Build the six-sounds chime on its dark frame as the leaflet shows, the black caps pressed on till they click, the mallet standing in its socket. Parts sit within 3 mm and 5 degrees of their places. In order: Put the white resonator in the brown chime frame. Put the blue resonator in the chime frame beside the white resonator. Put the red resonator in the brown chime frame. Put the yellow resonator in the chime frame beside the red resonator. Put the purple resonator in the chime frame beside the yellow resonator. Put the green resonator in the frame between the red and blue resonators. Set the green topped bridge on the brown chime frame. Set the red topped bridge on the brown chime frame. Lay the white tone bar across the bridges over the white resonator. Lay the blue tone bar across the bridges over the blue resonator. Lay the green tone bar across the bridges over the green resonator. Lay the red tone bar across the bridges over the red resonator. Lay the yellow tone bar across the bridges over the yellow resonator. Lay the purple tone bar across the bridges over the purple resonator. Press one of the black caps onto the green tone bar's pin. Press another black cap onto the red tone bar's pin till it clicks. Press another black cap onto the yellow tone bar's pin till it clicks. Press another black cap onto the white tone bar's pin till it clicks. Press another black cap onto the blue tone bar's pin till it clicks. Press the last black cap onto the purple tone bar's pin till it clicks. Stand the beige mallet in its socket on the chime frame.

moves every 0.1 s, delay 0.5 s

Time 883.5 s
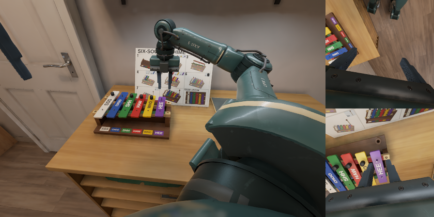C538 R504568370499600498600501492032e569537341 L441518278501600500434500425110e418478208 E452538

R556507493
R556508493e526491460
R556508493e523481458
R556507493500500499500
R555507493
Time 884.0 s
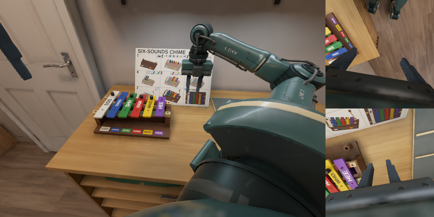C538 R534571367499600498600501492032e592538325 L441518278501600500434500425110e418478208 E452538

R555509493
R556510493e509501472
R556510493e507503475
R555510493e506504477
R555511493e504502482
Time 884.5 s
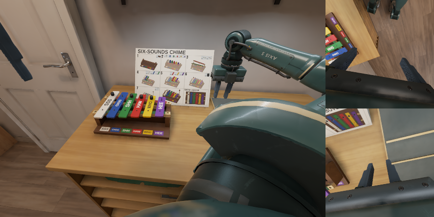C538 R564575364500600498600500492032e605533304 L441519278501600500434500425110e418478208 E452538

R555512493e503503484
R555512493
R554512494
R554513493
R554515493e500506502
